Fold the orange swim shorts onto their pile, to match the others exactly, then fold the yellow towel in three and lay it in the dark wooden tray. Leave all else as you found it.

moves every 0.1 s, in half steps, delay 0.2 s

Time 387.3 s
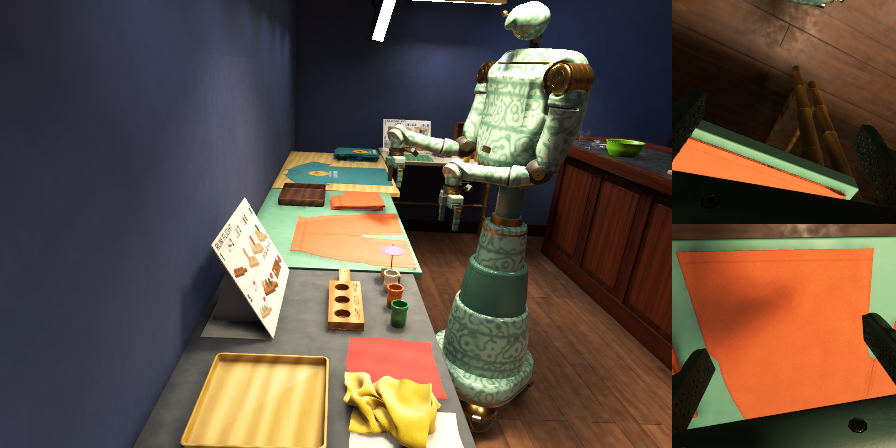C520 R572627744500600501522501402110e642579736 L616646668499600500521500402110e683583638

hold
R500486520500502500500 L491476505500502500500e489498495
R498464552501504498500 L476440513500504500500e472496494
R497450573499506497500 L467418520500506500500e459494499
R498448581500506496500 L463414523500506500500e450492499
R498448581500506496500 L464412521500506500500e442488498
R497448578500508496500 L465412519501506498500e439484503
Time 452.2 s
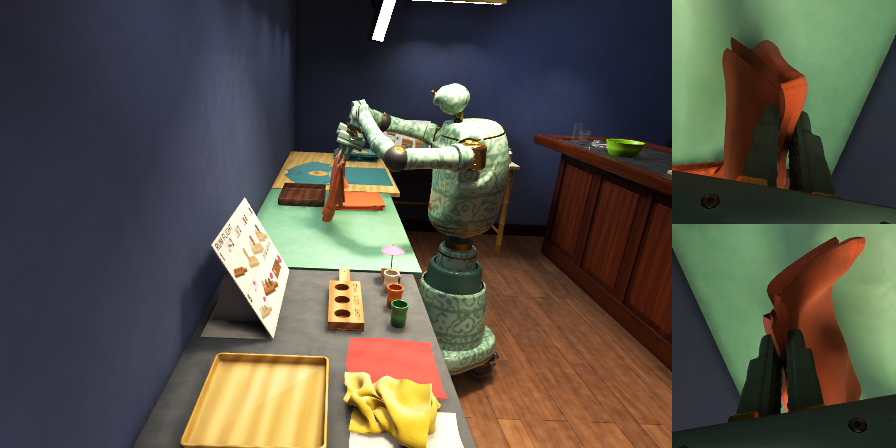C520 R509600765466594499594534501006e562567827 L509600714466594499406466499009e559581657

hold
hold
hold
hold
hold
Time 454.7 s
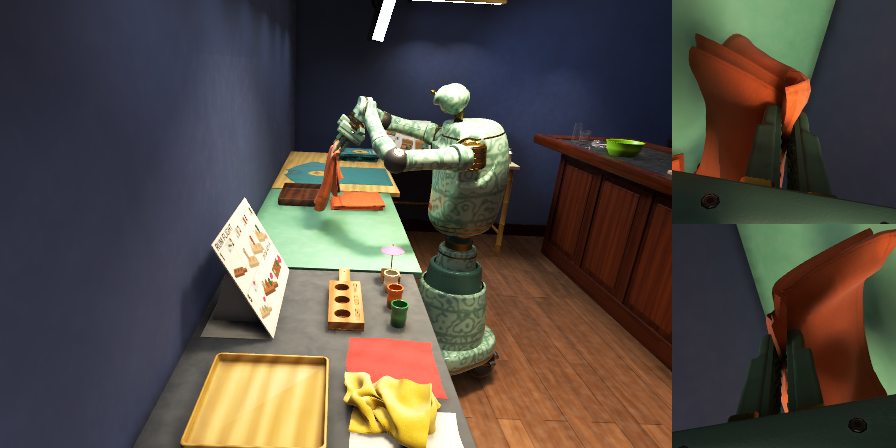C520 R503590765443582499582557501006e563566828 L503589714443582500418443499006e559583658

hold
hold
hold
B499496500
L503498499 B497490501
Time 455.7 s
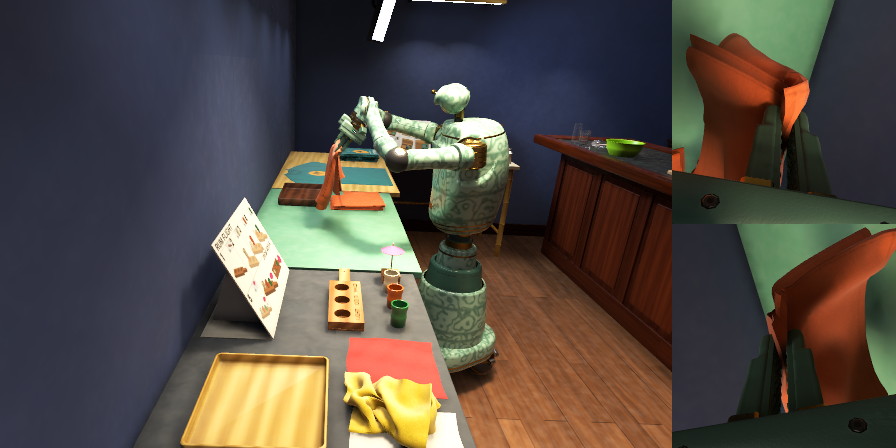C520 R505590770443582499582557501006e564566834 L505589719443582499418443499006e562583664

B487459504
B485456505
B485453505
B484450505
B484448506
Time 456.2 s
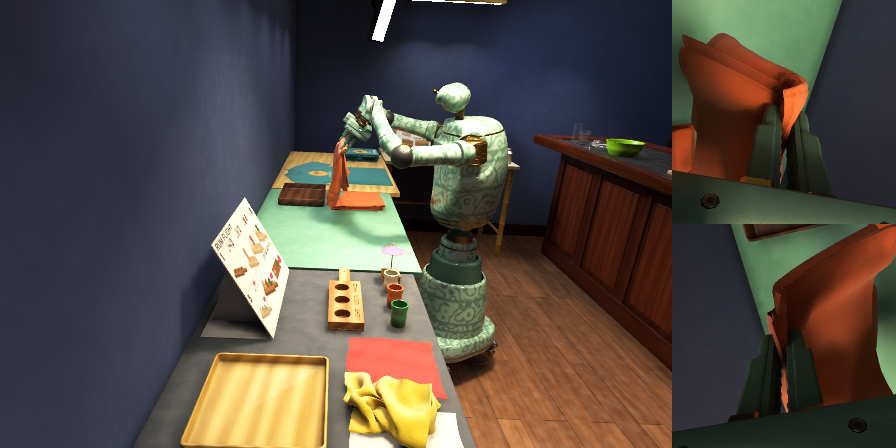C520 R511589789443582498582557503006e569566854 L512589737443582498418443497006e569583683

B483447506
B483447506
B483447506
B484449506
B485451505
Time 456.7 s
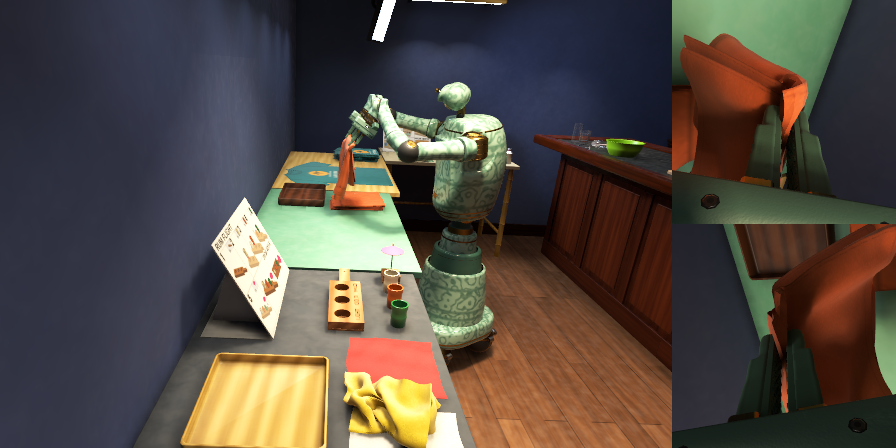C520 R519589814443582497582557504006e575566880 L521589763443582497418443496006e579583709

B485453505
B486456505
B487460504
B488464504
B490469504
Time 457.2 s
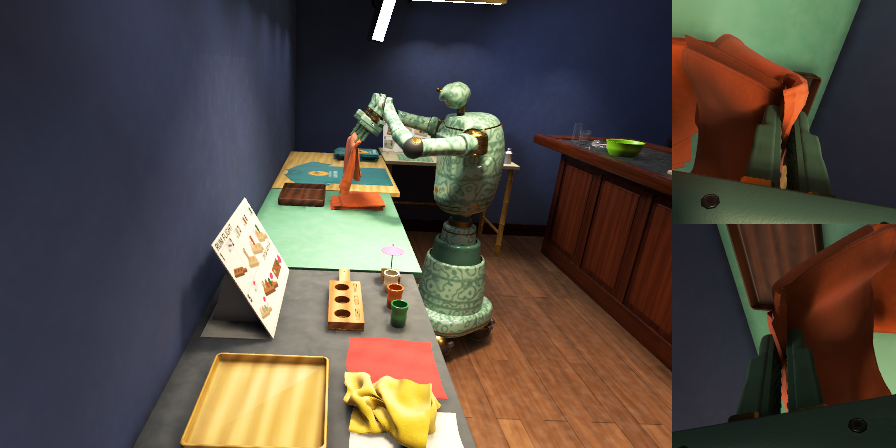C520 R525589838443582495582557506006e580566905 L528589787443582496418443494006e588583734

B492475503
B494480502
B496486501
B497492501
hold
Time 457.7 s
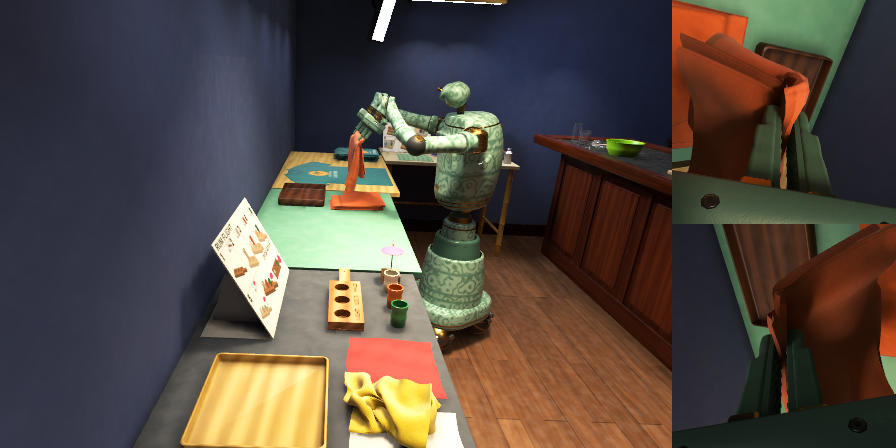C520 R529589852443582495582557507006e583566920 L533589801443582495418443493006e593583749

hold
hold
hold
hold
hold
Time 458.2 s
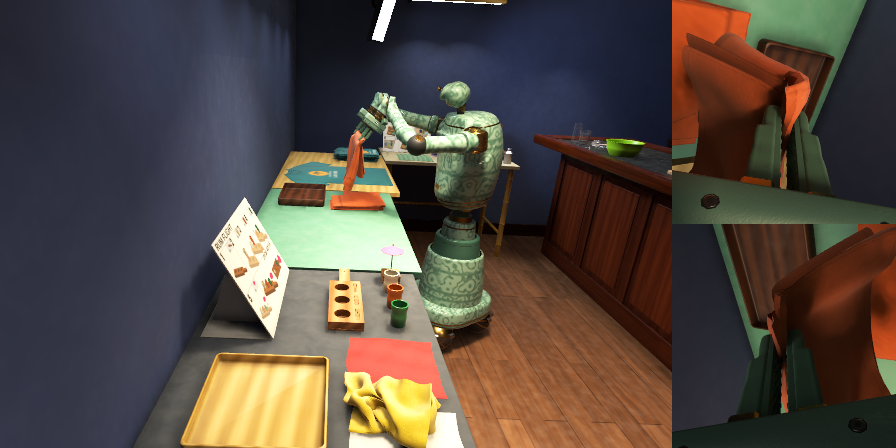C520 R530589853443582495582557507006e584566922 L533589802443582495418443493006e594583751

hold
hold
hold
hold
hold
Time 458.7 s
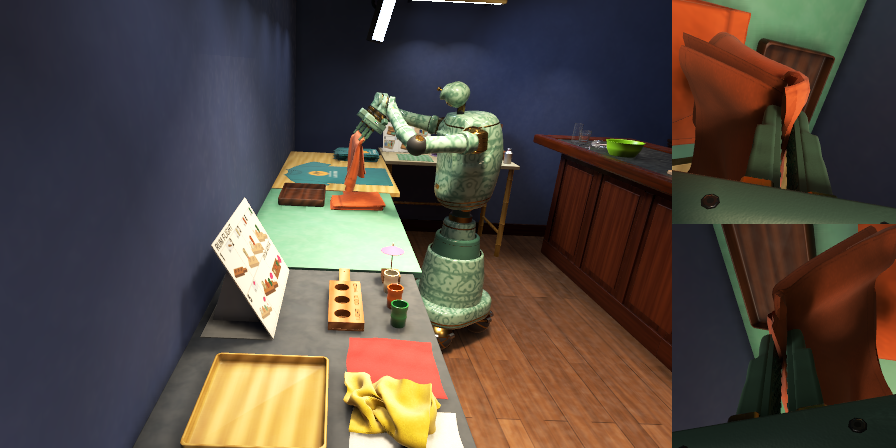C520 R529589853443582495582557507006e584566922 L533589802443582495418443493006e594583751

hold
hold
hold
hold
hold
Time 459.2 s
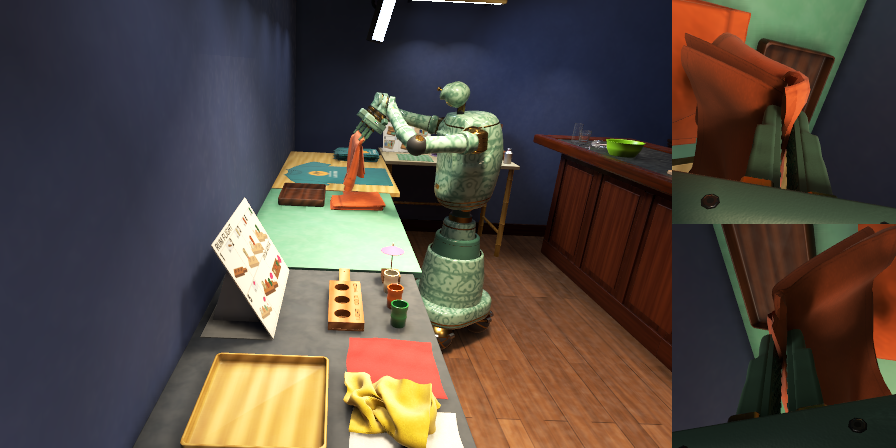C520 R529589853443582495582557507006e584566921 L533589802443582495418443493006e594583751

hold
hold
hold
hold
hold
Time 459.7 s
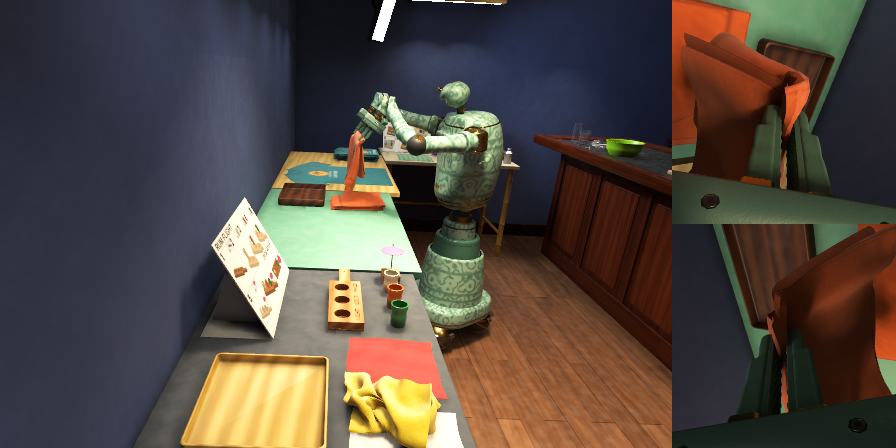C520 R529589853443582495582557507006e584566921 L533589802443582495418443493006e594583751

hold
hold
R477500498500500504500 L477500498500500504500
R452502495499500511500 L452502495499500511500
R441506495499500513500 L442506493499500513500
R441504495500500513500 L442504493498500514500
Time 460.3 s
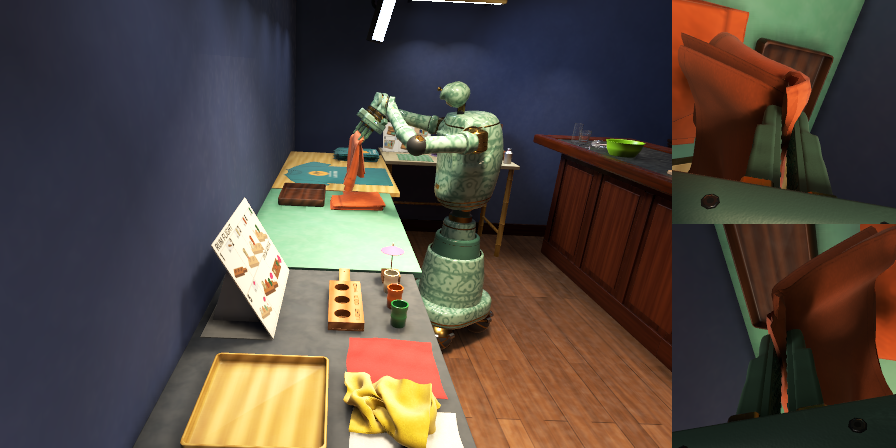C520 R528589853442582495581558507006e583567921 L531589802442582495419442493006e593584752

R443500496500500515500 L443500494498500514500
R444500497500500515500 L443500494498500514500
R443502496498500514500 L443502494498500514500
R443500496498500514500 L442502493500500515500
R443500496500500515500 L442502493500500515500
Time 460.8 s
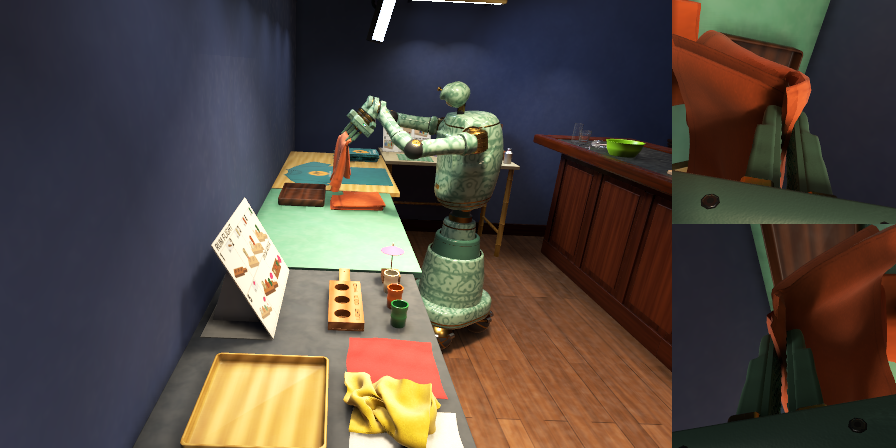C520 R513591852435576494575565506006e581572915 L517590801435576495424435494006e592588758

R443500496500500515500 L443500494498500514500
R443500496500500515500 L443500494498500514500
R444500497500500515500 L443500494500500515500
R444500497500500515500 L443500494500500515500
R449504496500500515500 L448504494498500514500
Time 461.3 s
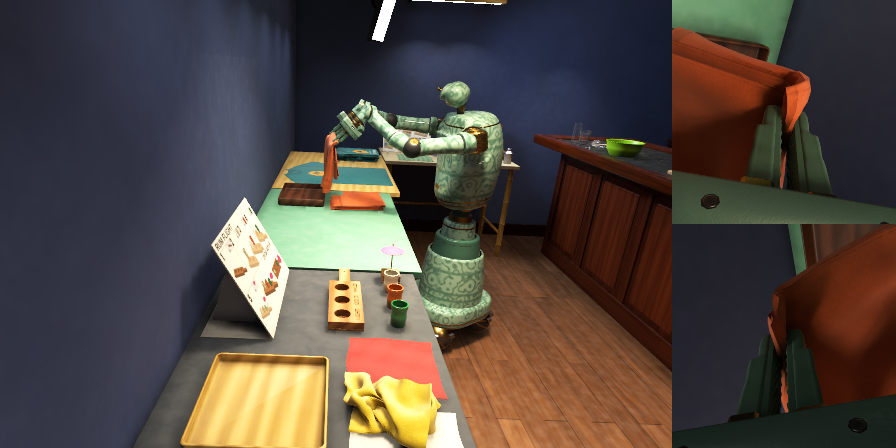C520 R496592850426567494567574506006e580575908 L499592799426567494433426495006e591587763

R474522499499500513500 L475520497498500514500
R502542501499500513500 L504538500500500515500
R517550501500500515500 L518548499500500515500
R522550501500500513500 L520550500499500513500
R527548504 L526548501
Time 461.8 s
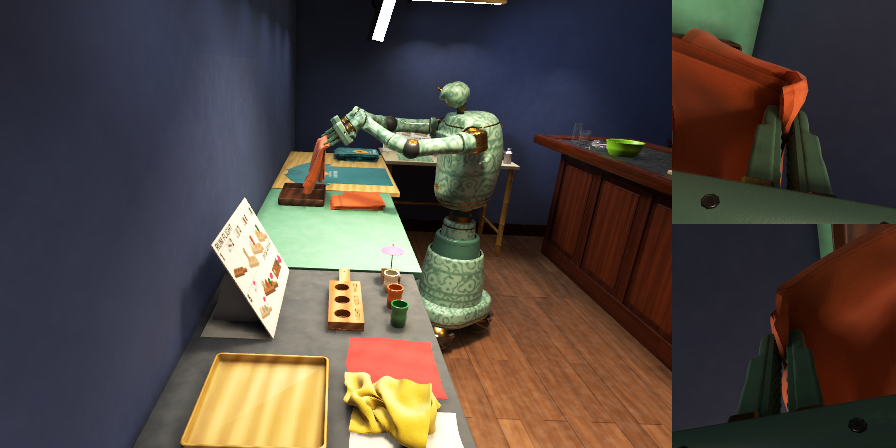C520 R486598849419558493558581505006e579580905 L490597798419558493442419495006e591590764

R531544503 L534544502
R536542503 L537540501
R536542503 L537540501
R536544503 L537542501
R534544502e511520525 L536542503
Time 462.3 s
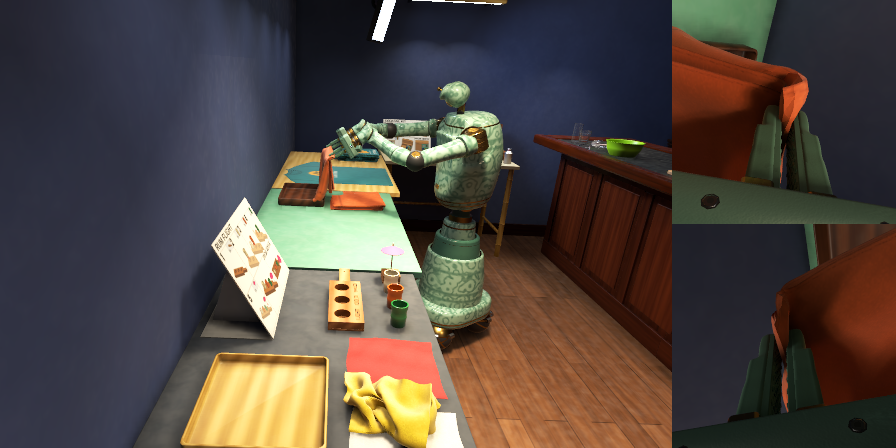C520 R494611849416554493553584505006e581590913 L497610799416554494446416495006e596603757

R535542505 L534542502
R538538504 L536540503
R544534505 L545532503
R553524504 L554522503
R557520504 L557518504
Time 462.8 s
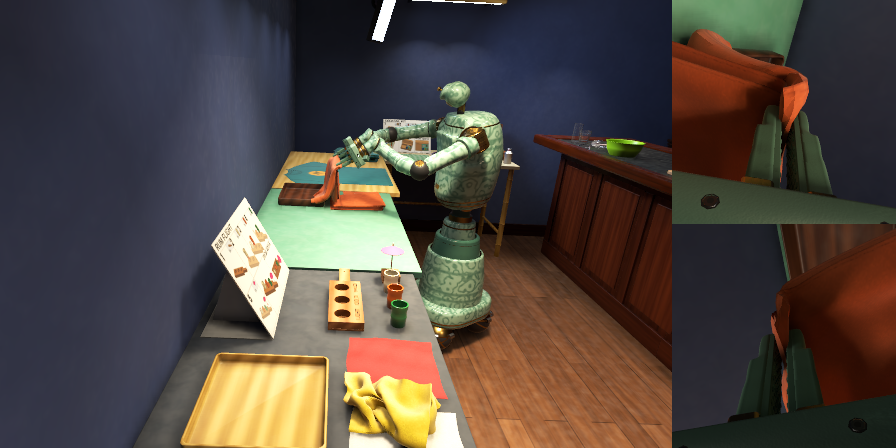C520 R503622850416553493553585504006e584596918 L507622800416554493446416495006e601612752

R557520504 L557518504
R557520504500500500500 L557518504
R553518504 L554516503e522520486
R533510504 L534510502e513510491
R513504501 Le503504497
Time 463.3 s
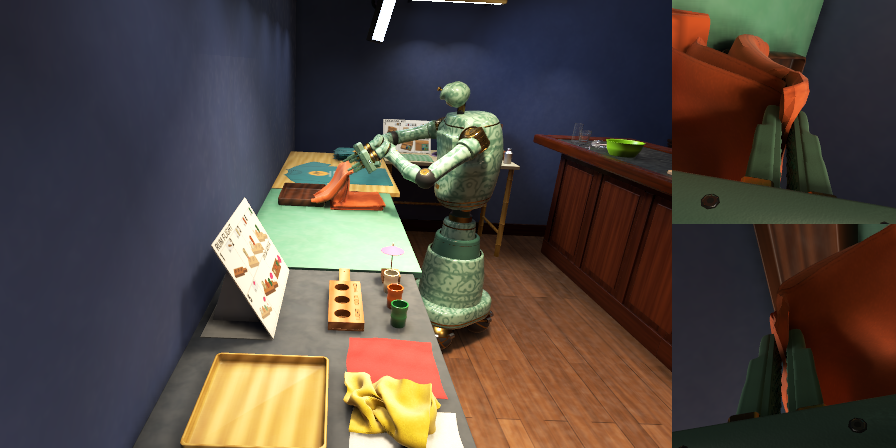C520 R517628852416553493553585504006e588602925 L520628801416554494446416495006e608620747

hold
hold
hold
hold
hold
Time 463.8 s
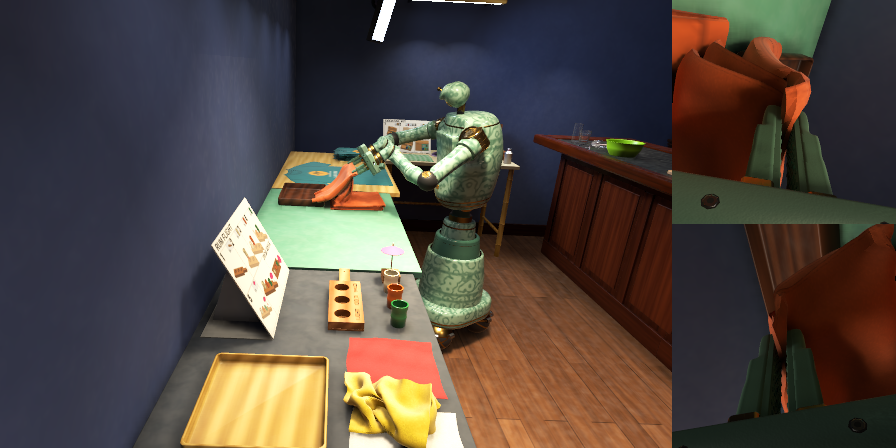C520 R522630852416553493553585504006e589604926 L526630801416554494446416495006e609621746

hold
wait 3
R519508502 L519508502
R536518503 L536518503
R542522504 L543520502
R540522503e510512511 L543520502
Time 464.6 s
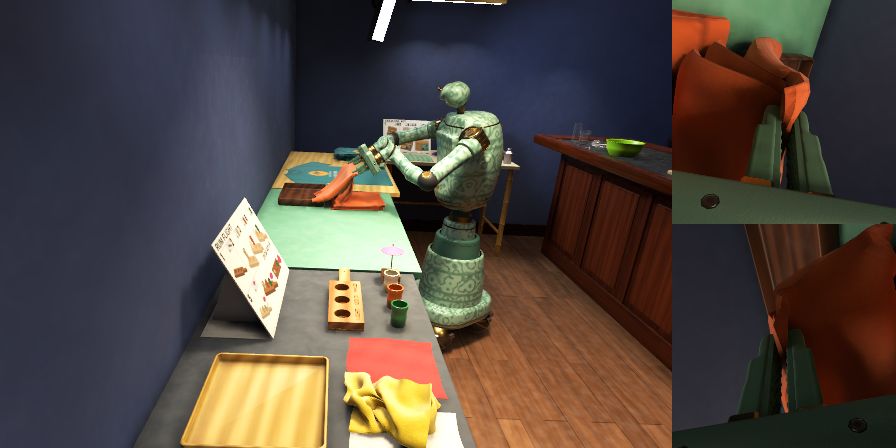C520 R524631852416553493553585504006e589605926 L527630801416554493446416495006e610622746

R540524503 L540522503
R540522503 L540522503
R542522504 L540522503
R540522505 L540520503
R536524503 L536524503
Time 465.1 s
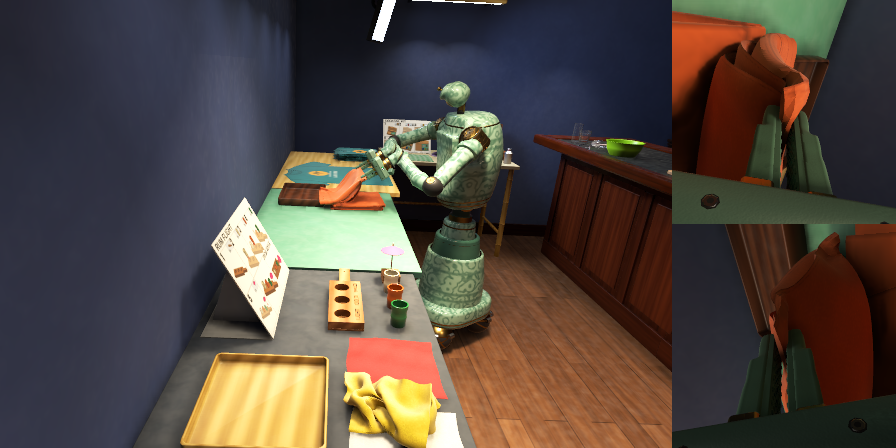C520 R534636853416553493553585504006e592609929 L537636802416554494446416495006e616628744

R531526503 L531526503
R530528503 L530526503e516512494
R530528503 L530528501e517510492
R530528503 L530528501e520512494
R530528503 L530528503e521512497
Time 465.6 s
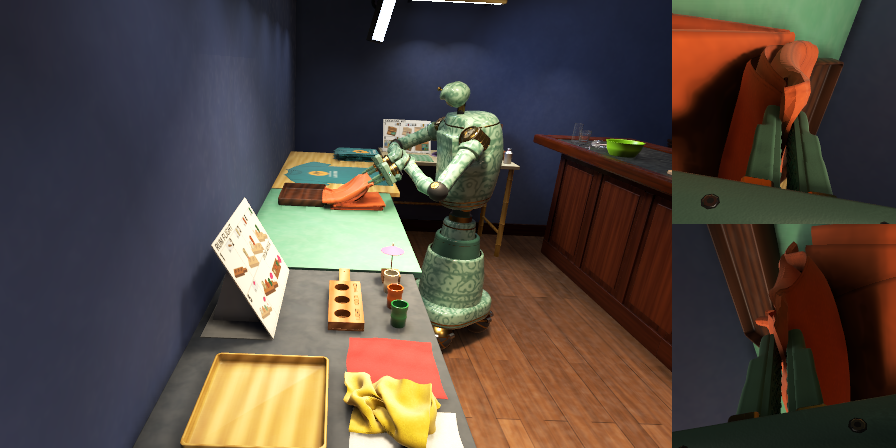C520 R544644854416553493553585504006e596615931 L548644803416554494446416495006e622632742

R530528503 L530526503e519512498
R530528503 L530526503
R528532502 L528530502
R525534503 L528534502
R525536503502498501500e510512502 L528538502
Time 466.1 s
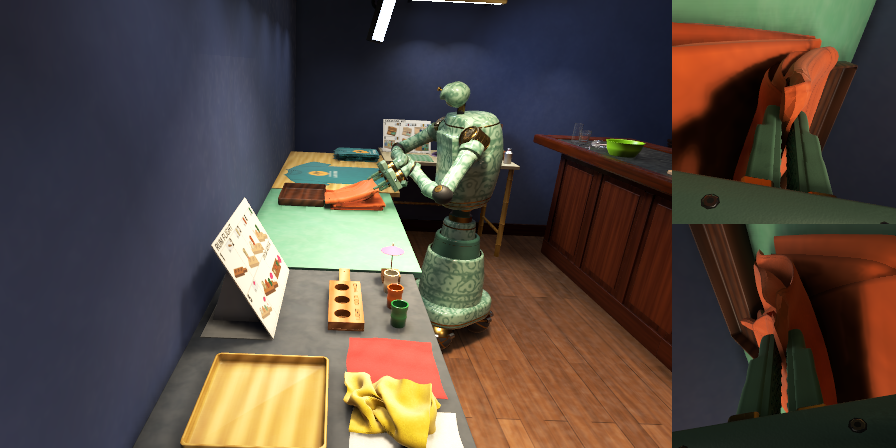C520 R552652855416553493553585504006e600620931 L556651804416554494446416495006e627636741

R525534503e508510502 L525534503
R517520501500500500500 L515520500
hold
L502500501
R500500500
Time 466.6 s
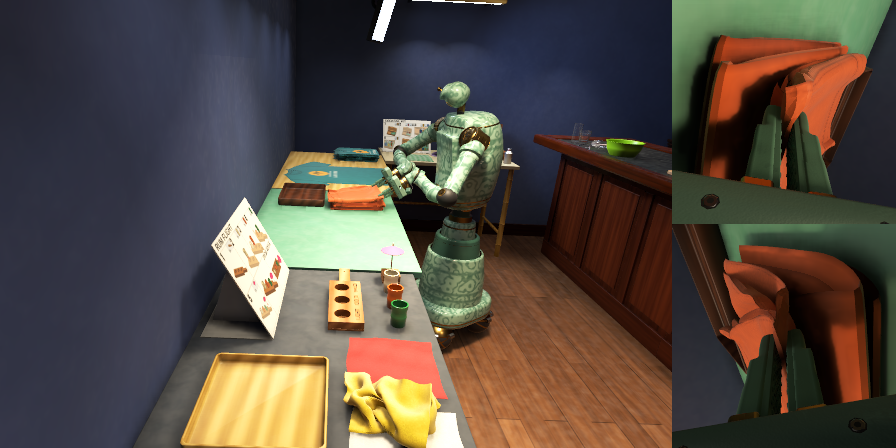C520 R558660855416553492553585505006e603624932 L562660804416554493446416495006e632638740

hold
hold
R506504501 L504504500
R509510500 L506510501499500502500
R511514501 L506514501
R511512501 L506512501
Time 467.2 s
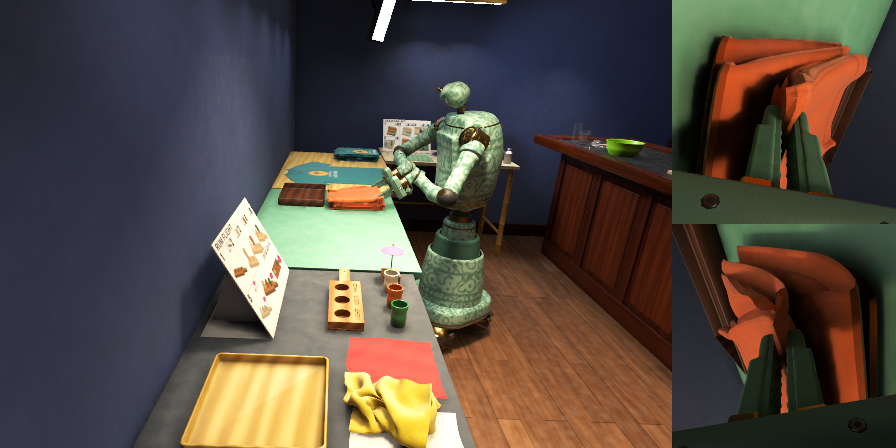C520 R558661855416553492553585504006e603624932 L562661804416554493446416495006e632638740

R507508499 L504508500
R504502500
L503500499
hold
hold
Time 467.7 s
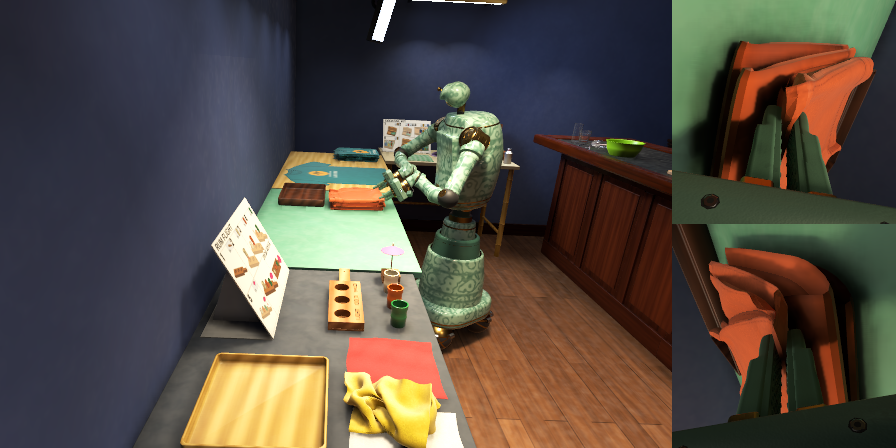C520 R560664855416553492553585504006e604626931 L563663804416553493447415496006e633639740

R500496500500500500503 L500496500500500500503
R497494501500500500512 L498494499500500500512
R497494501 L497494501
R498494499500500500510 L497494501500500500510
R496494498 L496494500
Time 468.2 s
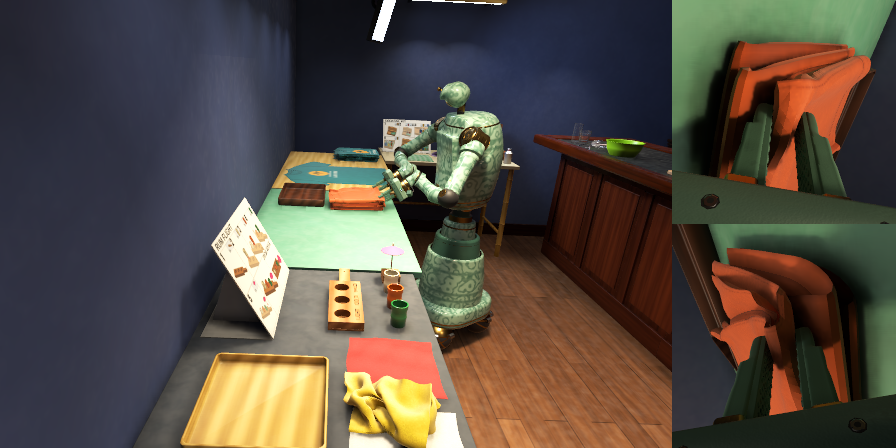C520 R560663855416553492553585504018e604626932 L563663804416553493447415496018e633639740

R498492499 L500494500
R510488502 L511488501
R523484502 L523482502500500500503
R530482503 L528480502e508504502
R528480502500500500504 L528480502e508504502
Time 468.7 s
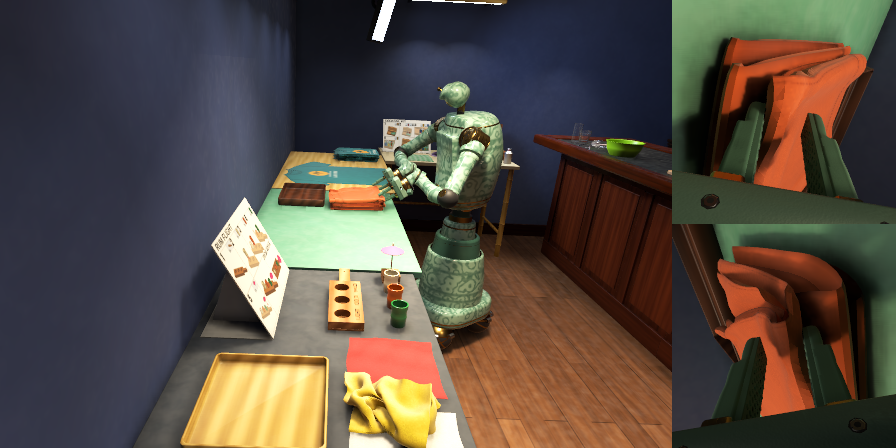C520 R561661855416553492553585505028e604625932 L564661805416553493447415496031e633639740

R526480501 L527480504e509506504
R528482502 L527482504500498500503
R530482503 L528482502
R525480503501500498513 L524478500501500498512
R511468501502502486500e496500494 L511468501500500485500
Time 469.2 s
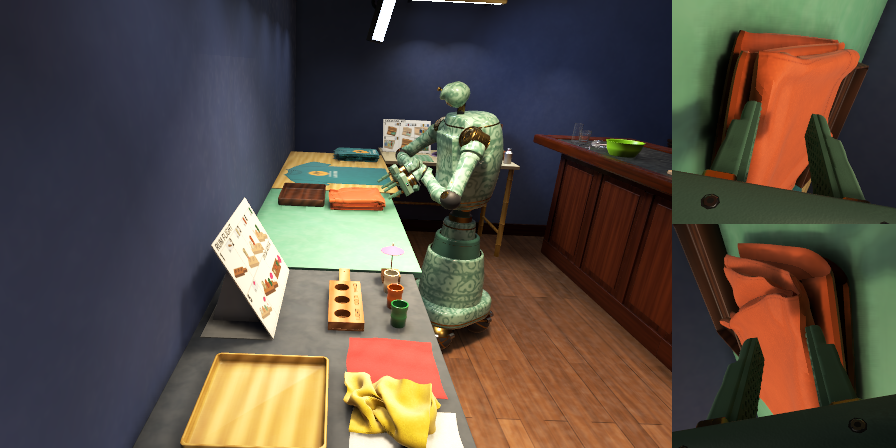C520 R568656856416554492553584504032e607628932 L571655805416553493447416495034e636641741

R497458501502502472512e484494486 L498458499502498472512
R491454500502502466500e480494480 L494454499502500466500
R493454501504500467500 L495456498502500466500e484522574
R498468499503500479500 L496472498503500479500e472498533
L498490499501500494500e460472482
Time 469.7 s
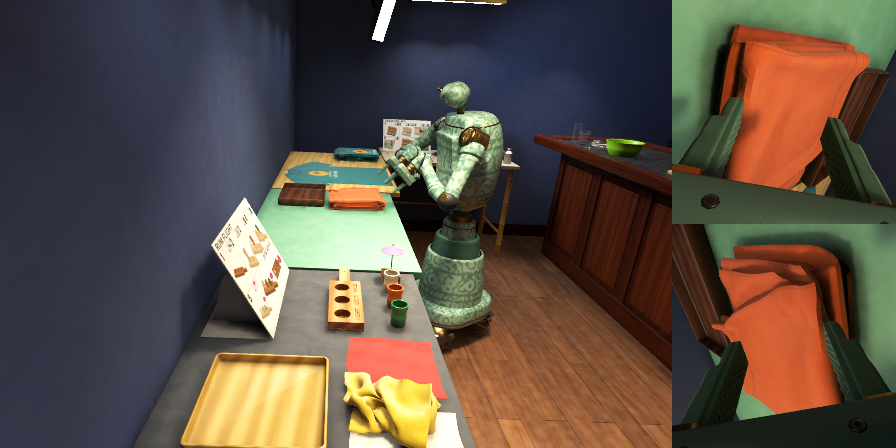C520 R569646857428570494569572506057e606628930 L573646805429570494430428494058e636645749

L498498499e453456454
R500500500 Le452446452
Le451440453
Le451434458
Le453432463
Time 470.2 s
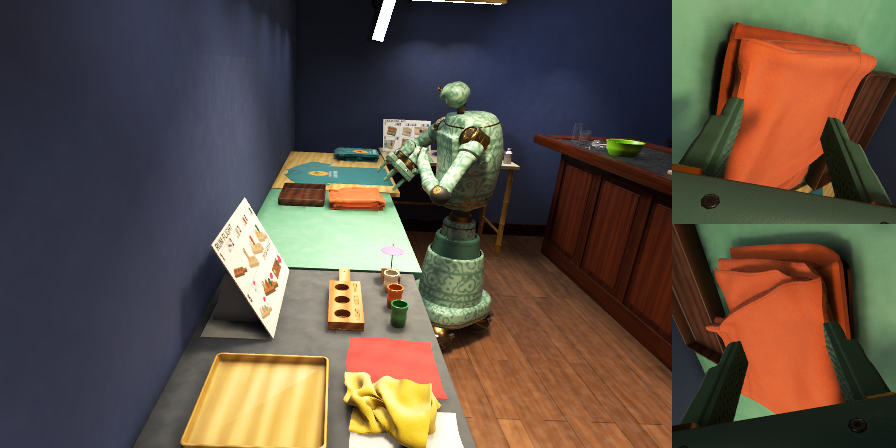C520 R569644857433574495573568507057e604627928 L572643805433574494427432494058e626638747

Le455428468
Le457426474
L502498501e460424482
R500492500499500493512 L500492500501500494512e464428488
R497474501500500480500 L496472498502500481500e468434492
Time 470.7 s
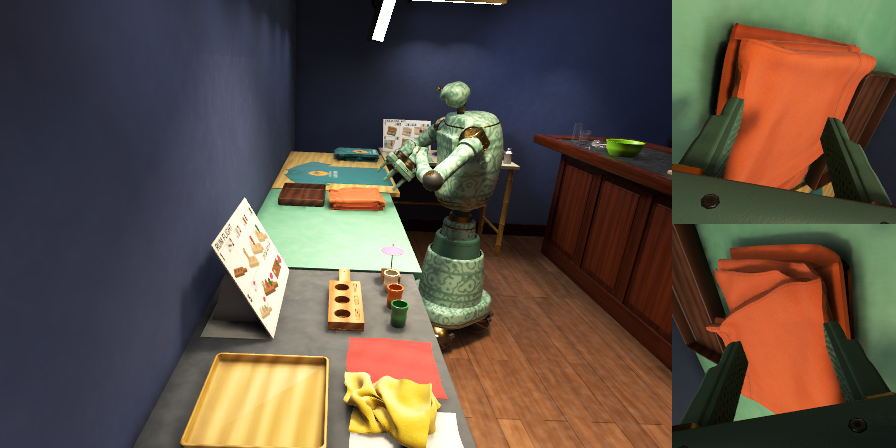C520 R569644857433574495573568507057e604627928 L572643805432574494427432494058e613619738

R495464502503500475500 L496464498504500473500
R496476500 L498476499
R500490500500500496500 L500492500501500494500
hold
hold
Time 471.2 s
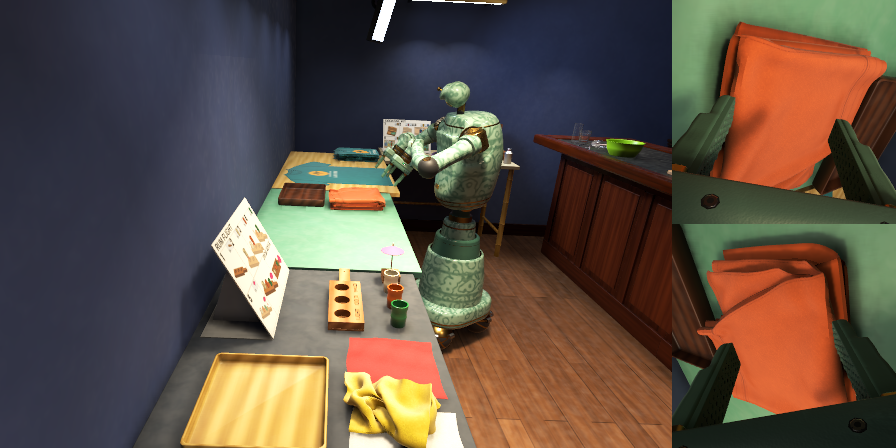C520 R568638857443582495582557507069e598622926 L571638804443582495418443493070e606604736

hold
hold
R503486503495514496500e474458504 L504486495503486497500
R506472507492528490503e452418504 L509472491508472493500
R505466509490534489500e452402504 L509466491511468490500
R505466509490536489500e459400503 L509466491511466490503
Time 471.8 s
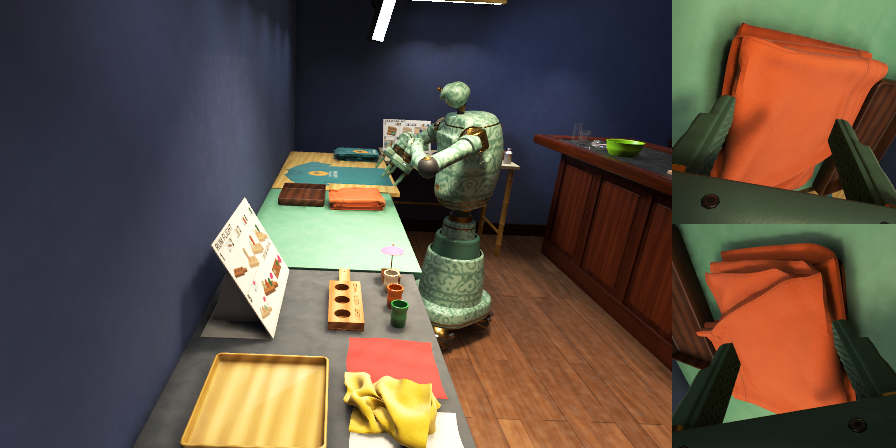C520 R569638857444582495582557506069e596619926 L572638804444583495418444491070e605603736

R507464510491536487500e468402503 L509466491511466490500
R507464508491534487500e478410501 L509468491511468490500
R507466508490534489500 L509468491511468490500
R508466506490534489500 L509468491511466490500
R506466505491532487500 L509466491511466490500
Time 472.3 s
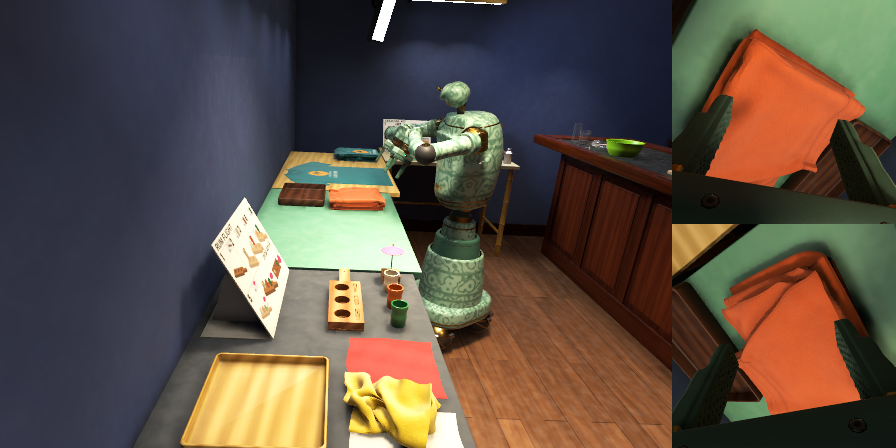C520 R570628859453588505584546472072e586593927 L574628801455589488422454458073e601588736

R506466505491532487503 L509466491511468490500
R506466505490534489500 L509468491511468490500
R508466506490534489500 L510468493509466489503e503460499
R508466506490532489500 L508466493509466491500e504464495
R506466505490532489500 L508466493510468492500
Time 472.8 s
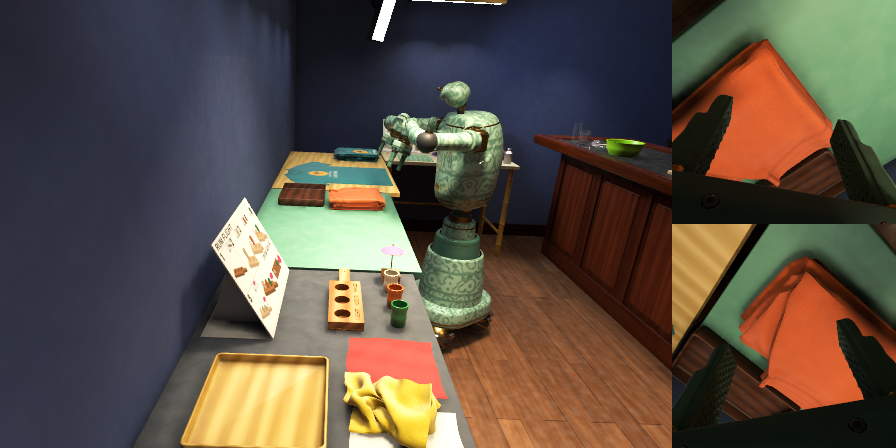C520 R572620861466594509575533442075e585578927 L576619799468594486436467431073e601575735

R507466503492532490500 L508466493511468490500
R507466503492532490503 L510466493511466490500
R507466503490534489500 L510468493511466490500
R506466505490534489500e509472509 L510468493511468490503
R507466503490532489500e508478506 L510466493511468490500
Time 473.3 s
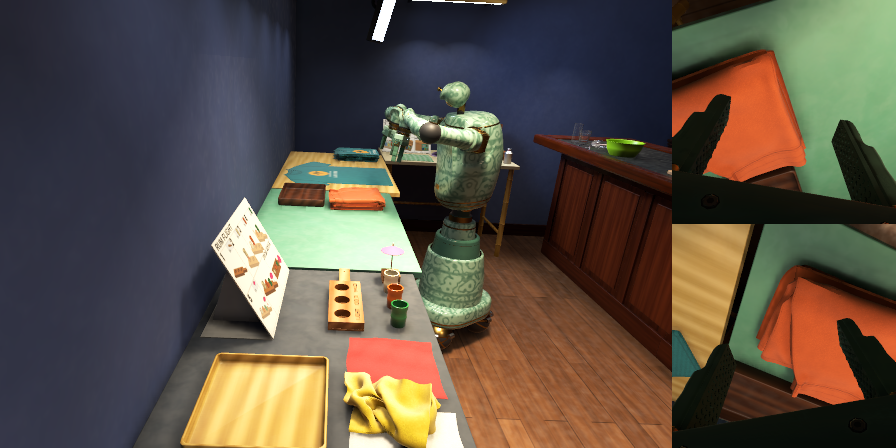C520 R573611862479597510556520420078e586566929 L578610797481597487459480411076e604565734

R507466503490532489500 L510466493510468492500
R507466503491534487500 L507466494510466492500
R507466503491532487500 L507466494511466490500
R507466503490532489500 L507466494511468490500
R507468503491530491500 L509468495509470491500
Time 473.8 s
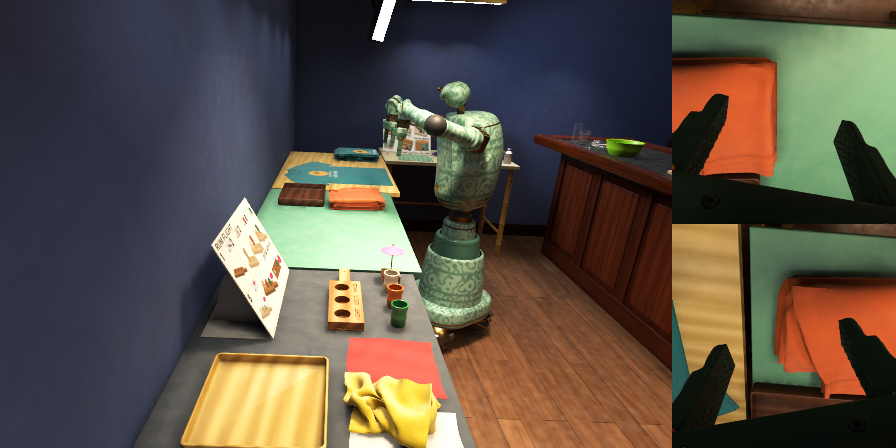C520 R575603863491599506532508406078e589559931 L580602795492599493484492402079e608557731

R505480502494520493500 L508480497505482494500
L503494499
Le496510498
L500500500500500500500
hold
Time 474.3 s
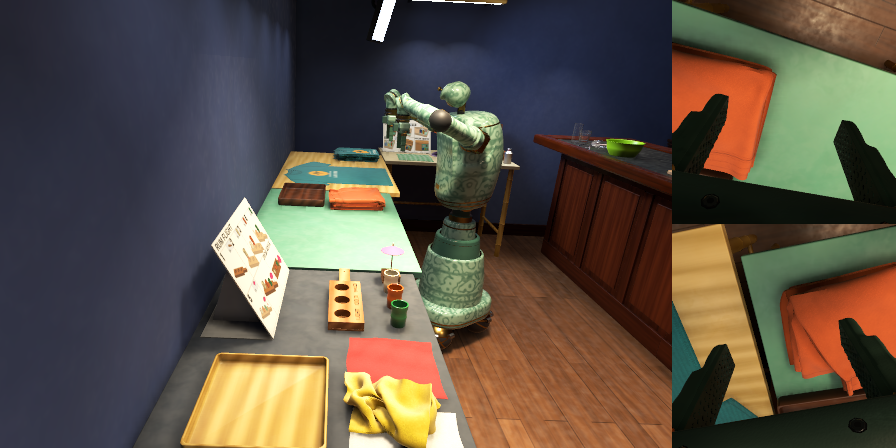C520 R576596864500600500508500400078e592554933 L582595794500600500508500400079e611552729

hold
B500502500
B501507500
B501512500
R500498496 B501516500
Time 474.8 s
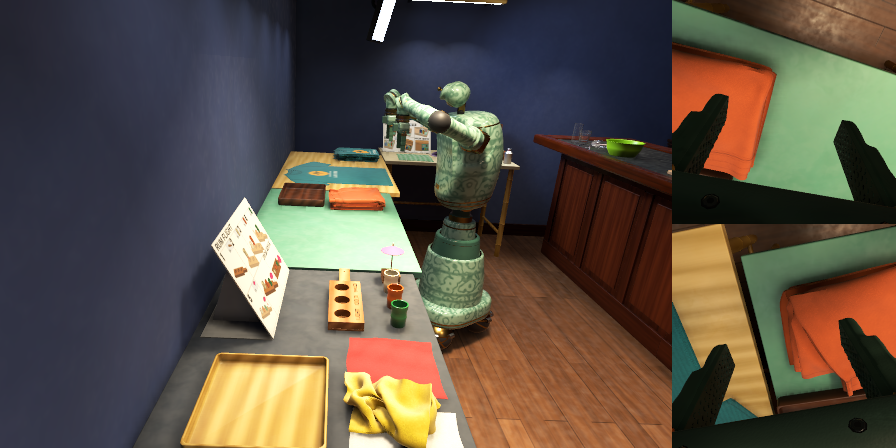C520 R576596864501600500509500400078e592554933 L582595794501600500508500400079e611554729

B502521500
B503526499
B503531499
B503536500
B504540500
